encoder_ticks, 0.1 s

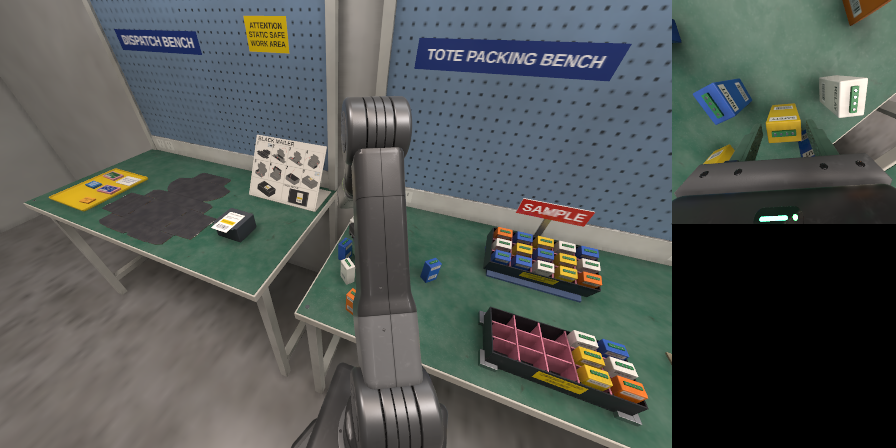R joints -28 47 85 0 48 -18, 549 181 79, 0 0 -100, -72 69 0, 62. Torso joints 475. Base. Camera -89 34 727, 72 29 -64, 38 -93 0
1735,2588,3012,2046,2592,1839,62,475,0,0,2048

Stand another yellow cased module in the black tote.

1734,2592,3014,2046,2586,1839,62,475,0,0,2048
